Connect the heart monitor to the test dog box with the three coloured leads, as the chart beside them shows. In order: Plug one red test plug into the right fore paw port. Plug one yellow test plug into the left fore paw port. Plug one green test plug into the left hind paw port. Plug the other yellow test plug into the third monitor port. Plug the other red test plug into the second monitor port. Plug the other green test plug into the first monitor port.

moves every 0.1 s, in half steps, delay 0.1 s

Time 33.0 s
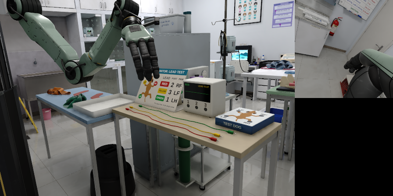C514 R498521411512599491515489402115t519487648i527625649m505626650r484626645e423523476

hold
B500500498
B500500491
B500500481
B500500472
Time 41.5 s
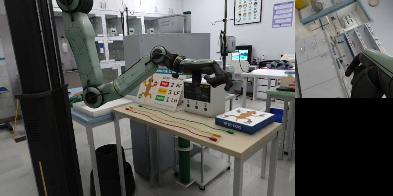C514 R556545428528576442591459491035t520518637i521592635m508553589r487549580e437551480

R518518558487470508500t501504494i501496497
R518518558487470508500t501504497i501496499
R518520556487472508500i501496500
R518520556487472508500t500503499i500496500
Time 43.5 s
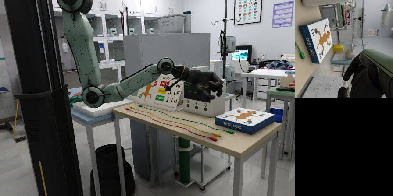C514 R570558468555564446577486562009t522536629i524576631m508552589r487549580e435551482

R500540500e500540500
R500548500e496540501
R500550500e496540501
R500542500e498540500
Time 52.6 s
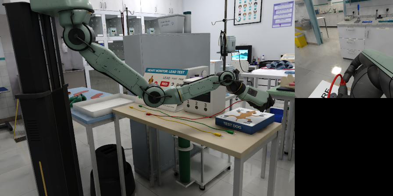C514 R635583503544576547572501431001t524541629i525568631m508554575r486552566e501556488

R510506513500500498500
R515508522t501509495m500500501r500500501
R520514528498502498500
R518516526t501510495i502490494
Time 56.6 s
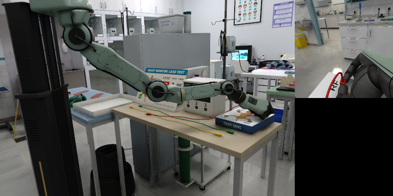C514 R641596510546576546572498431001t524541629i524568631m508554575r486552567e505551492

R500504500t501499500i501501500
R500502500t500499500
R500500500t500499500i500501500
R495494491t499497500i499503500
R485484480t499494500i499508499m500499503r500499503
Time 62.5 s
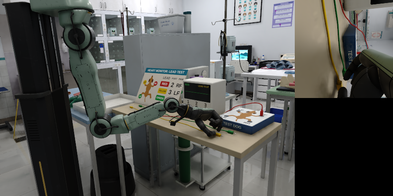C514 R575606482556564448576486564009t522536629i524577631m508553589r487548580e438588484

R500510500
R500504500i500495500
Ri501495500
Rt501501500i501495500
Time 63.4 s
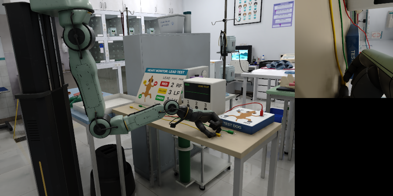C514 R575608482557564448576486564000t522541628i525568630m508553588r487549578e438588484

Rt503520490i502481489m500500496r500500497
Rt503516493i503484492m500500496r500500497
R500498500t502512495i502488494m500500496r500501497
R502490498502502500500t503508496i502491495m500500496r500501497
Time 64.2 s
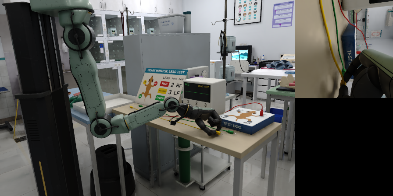C514 R576604482555565448577484562000t522541628i525568631m508552578r487550570e439588484

R520458517523510505500t501509496i501491495r500501498
R525466523525512507500m500502499r500501499
R530470528529514508500
R530474530531514508500
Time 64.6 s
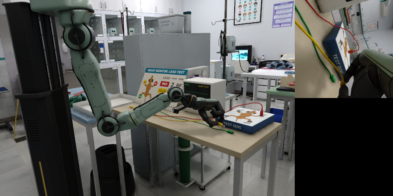C514 R579595486549575456582478553000t522541628i524568631m508553576r486551567e448587485

R530476530533516508500
R532476530533516508500
R532476528533514508500t502510496i502490495
R532478528533514508500t502512494i502488493
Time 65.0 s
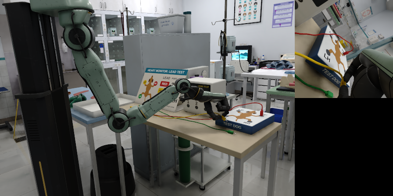C514 R586590494540587471589472536001t522541628i524568631m508554576r486551567e460583486

R532478528533516508500t502514493i503486492
R532482530533516508500t502514494i503487492
R534486528533514508500i503486492
R534488528533514508500t503516492i502484490
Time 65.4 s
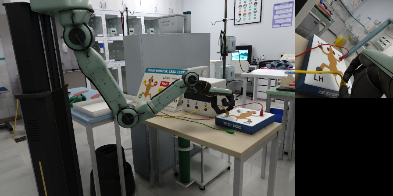C514 R593586501532594490594470518001t522541628i526568631m508554576r486551567e470579488

R536490527533516508500t503518491i501483489
R536492527533516508500t503520489i502481487
R536494527533516508500
R536494527533516506500
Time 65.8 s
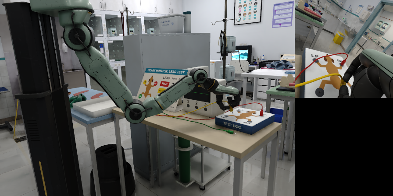C514 R600584508525596512597474499001t521541629i524568631m508554576r486551567e479574489

R536494527533514506500
R536494527533514506500
R534496526533516508500
R534496528533516508500
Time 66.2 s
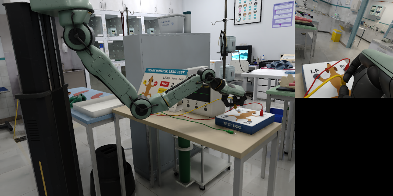C514 R608583515523592533597482483001t521541628i524568631m508554576r486551567e486569489

R534496530533516506500
R532498528531514506500
R530500526529514506500
R521506523521510505500
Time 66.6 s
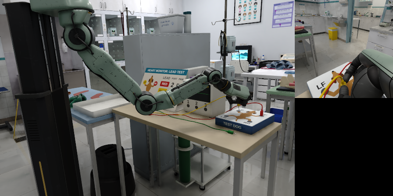C514 R617582523523581554594496467001t521541628i524568631m508554576r486551567e493564490

R511510519512506502500
R504506512t504518490i504482488
R501502504502502500500t503514493i503486491m500500499r500501499
Rt503510496i502490494m500500498r500501498
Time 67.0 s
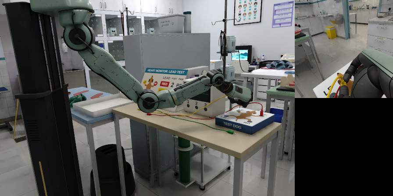C514 R619584527523577560593501463001t521541628i524568631m508554576r486551567e494563491

Rt503509496i502491494m500500499r500501499
hold
R501502508m500500501r500500501
R504506516500500498500
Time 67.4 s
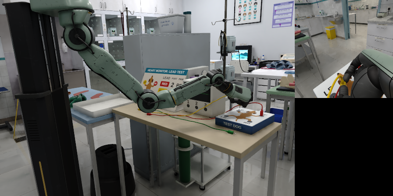C514 R619584527524576560593501463001t522541629i525568631m508554574r486552566e494563491

R506510527
R507516537498500498500
R508518531497500496500
R505518520
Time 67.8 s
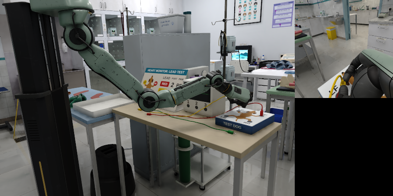C514 R621586534525577559593499463001t522541628i525568631m508554575r486552567e494562494

R501518510
R500518502
R500516498
R500516498
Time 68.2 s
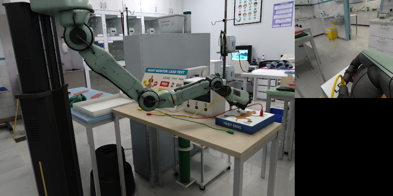C514 R621590536525577559593498463001t522541628i525568631m508554575r486552567e494562495

R500514500
R500514500i502490494
R500514500t501512494i502488493
R500516500t501514493i502486492
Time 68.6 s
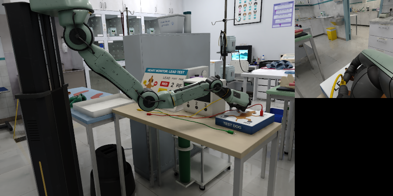C514 R621592535526576559593498463001t523541628i525568630m508554575r486552567e494563495

R500518502t501516492i503484491
R498518502t502518491i504483490
R498520500t502520489i504481488
R500524502500500502500
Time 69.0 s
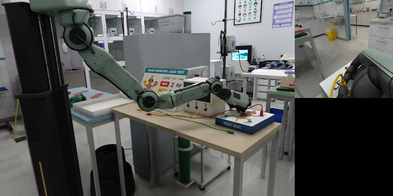C514 R622593535526576559593497463001t523541628i525568630m508554575r486552567e493563495

R500526502
R498528502
hold
R500522502
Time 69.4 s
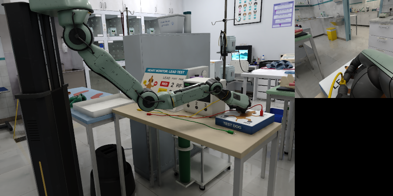C514 R621595535526576560593497463001t525541628i525568630m508554575r486552567e493563495

R500520502
hold
hold
R500512502t500511495i502490495
R500508502t500501500i500499500
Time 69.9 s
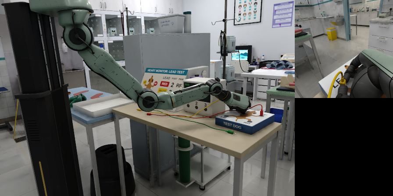C514 R622595535526576560593497463001t525541628i525568630m508554575r486552567e493563495

R500504502t500499500i500501500
R500502502
Rt500499500i500501500
R500498500t500499500i500501500
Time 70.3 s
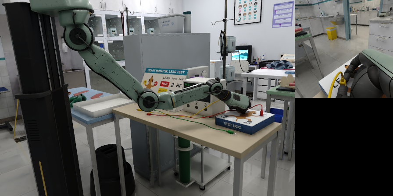C514 R622595535525576559593498463003t525539628i525569630m508554575r486552567e493563495

R497492490t500495500i499505500m500500501r500500501
R495484476t499493501i498509500m500499506r500498505
R491476461t498495500i498507500m500499507r500496508
R488470453t498499500i499503500m500500507r500497508
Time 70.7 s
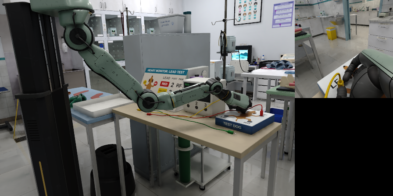C514 R621594533525576559593498463010t524535628i524574630m508554577r487552568e493564493

R488474459t499502500m500500507r500498507
R494480473t499503500m500499506r500500505
R498492486m499499505
R499498494
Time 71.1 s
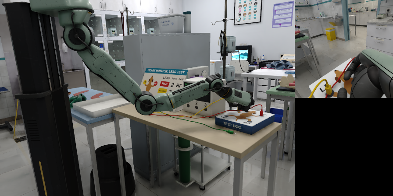C514 R619588525526576560593498463011t523535629i523577630m508553587r487548578e491566490

hold
Rm500500501
R501502504
R504508514500500502500i500498500
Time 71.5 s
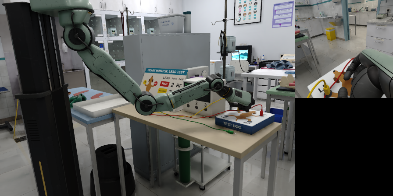C514 R619588524525576560593498463009t522536628i524577630m508552589r487549579e491566489

R505514524i500499500
R507518533500500502500
R509518537500500502500i500501500
R508514533500500502500
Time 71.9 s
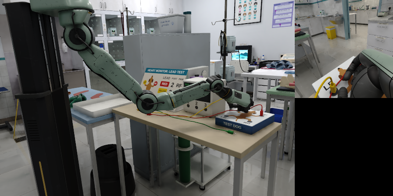C514 R620591530524576560593500463009t522536628i524576630m508552589r487549579e492564491

R505510526
R503508520
R502504514
hold
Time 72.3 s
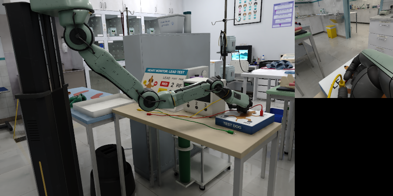C514 R621594535523577560593501463009t522536628i524577630m508552589r487549579e494562494

R502500502
Rt500501500i500499500
R500500500t500505500i500495500
hold
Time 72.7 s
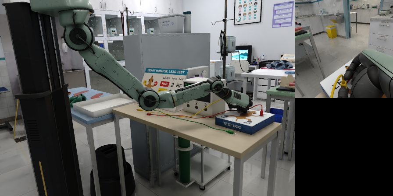C514 R621594536523577560593501463008t522537628i524576630m508552589r487549579e494562495

Rt500503500i500495500
Rt500497500i500495500
Rt500496500i500495500
Ri500495500
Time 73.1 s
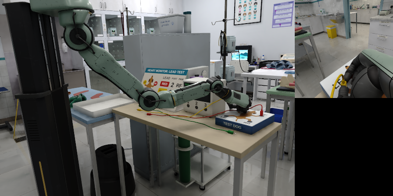C514 R621594536524577560593500463004t522539629i524570631m508552589r487549579e494562495

Ri501495500
Rt501507497i501494496m500500499r500500499
Rt502515494i503488492m500500496r500500496
Rt503521490i504483488
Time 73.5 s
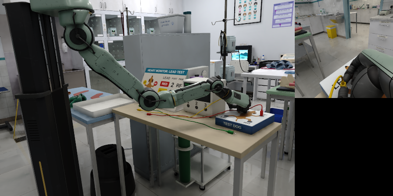C514 R622594536523577560593501463001t522539627i525567630m508552588r487549578e494562495

Rt502518491m500500496r500500496
Rt502519491i503480487m500500496r500500497
Rm500500496r500500497
Rm500500496r500501497
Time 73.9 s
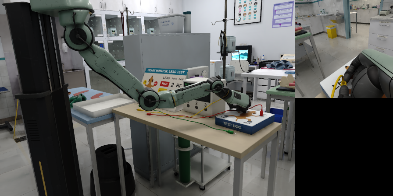C514 R622594536524577560593500463000t522541628i525567631m508553583r487549574e494562495

Rm500500496r500501497
hold
Rm500500497r500501497
Rm500501497r500501497
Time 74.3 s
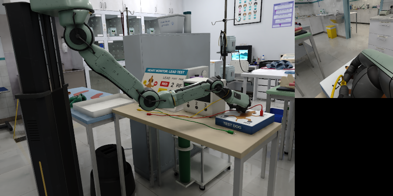C514 R621593536524577560593500463000t522541628i525567631m508553579r487550570e494562495

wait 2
R498500500
R498498500
R498494500
R498490500
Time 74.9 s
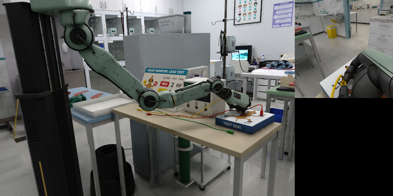C514 R621593536524577560593501463001t521541628i525567631m508554576r486551568e494562495

R498484500
R500480500
R500480498
R497480496
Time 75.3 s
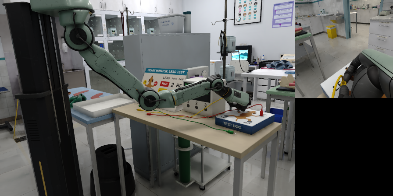C514 R621591536524577560593500463000t521541628i525568631m508554576r486551568e494562495

R497480490
R498476484
R497466478
R495462474
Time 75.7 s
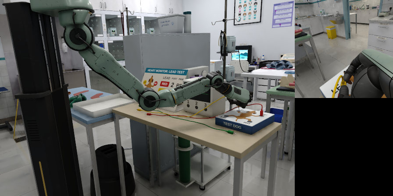C514 R621586533524577560593501463000t521541628i525568631m508554576r486551568e494562494

R493464475
R493468477
R498476482
R499486490
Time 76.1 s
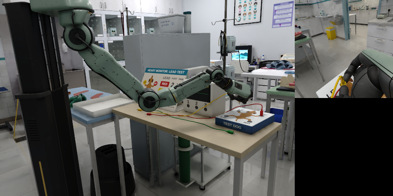C514 R619578528524577560593500463000t521541628i525568631m508554576r486551568e494562492

R499494496
hold
hold
R501500508
R500502518
